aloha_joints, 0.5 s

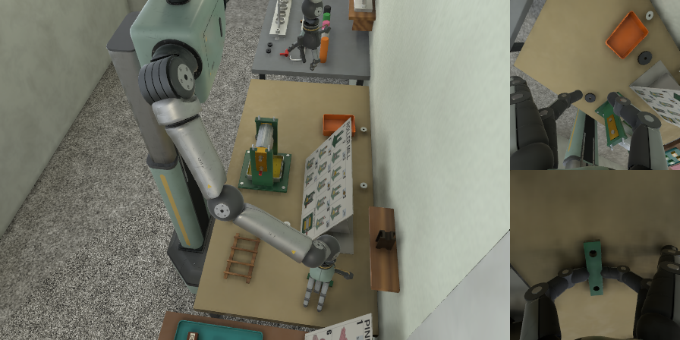R joints 22 26 -11 48 -54 -55 151, 508 -400 2, 0 -2 -100, -20 -98 2, 15, tips 0 -17 128, 23 96 135, 0 15 130, -23 96 135. L joints 109 73 -121 125 -76 -3 -91, 392 364 324, 0 -1 -100, 63 -78 0, 38, tips 0 29 145, 23 -100 131, 0 -27 147, -23 -103 129. Torso joints 922. Base. Camera 431 -941 1277, -13 61 -78, 99 16 -5
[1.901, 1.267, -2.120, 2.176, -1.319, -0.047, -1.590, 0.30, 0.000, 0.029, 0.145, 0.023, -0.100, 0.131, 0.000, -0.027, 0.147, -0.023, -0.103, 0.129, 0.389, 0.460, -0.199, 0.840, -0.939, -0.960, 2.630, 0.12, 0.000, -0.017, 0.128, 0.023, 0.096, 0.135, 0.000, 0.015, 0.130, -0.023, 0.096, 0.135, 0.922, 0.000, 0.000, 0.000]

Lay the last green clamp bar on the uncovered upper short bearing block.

[1.902, 1.268, -2.120, 2.177, -1.320, -0.047, -1.590, 0.30, 0.000, 0.028, 0.145, 0.023, -0.103, 0.128, 0.000, -0.027, 0.147, -0.023, -0.104, 0.129, 0.343, 0.484, -0.072, 1.053, -1.262, -1.064, 2.760, 0.00, 0.000, -0.011, 0.125, 0.023, 0.085, 0.142, 0.000, 0.004, 0.125, -0.023, 0.089, 0.140, 0.922, 0.000, 0.000, 0.000]
